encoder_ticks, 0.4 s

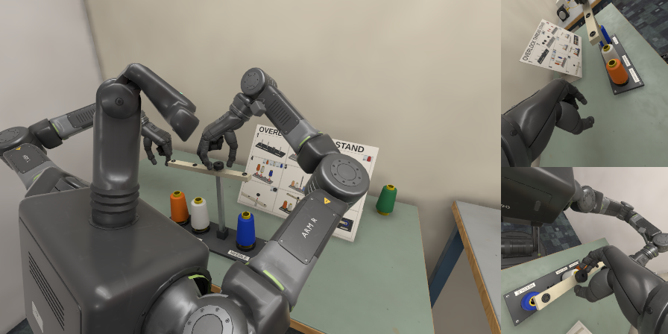R joints 117 2 -66 74 129 -96 -53, 402 101 1006, 0 0 -100, -74 67 0, 36, tips 15 21 125, 24 72 126, 6 72 126, -10 40 66, -21 39 60. L joints 55 97 -23 107 127 -78 -45, 405 401 907, 0 0 -100, -50 87 0, 17, tips 15 -25 124, 15 -70 126, 6 -43 74, -9 -40 66, -21 -39 59. Torso joints 125. Base. Camera -30 -364 1333, 68 56 -47, 64 -77 1
3385,2072,1294,2886,3512,955,1445,36,15,21,125,24,72,126,6,72,126,-10,40,66,-21,39,60,2674,3155,1783,3261,3490,1159,1531,17,15,-25,124,15,-70,126,6,-43,74,-9,-40,66,-21,-39,59,125,0,0,2048

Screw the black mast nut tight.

3427,2019,1233,2785,3600,860,1233,9,15,30,125,24,62,126,6,63,126,-10,40,66,-21,39,59,2675,3154,1785,3262,3489,1157,1534,16,15,-24,124,15,-69,125,6,-44,74,-10,-40,65,-21,-39,59,125,0,0,2048
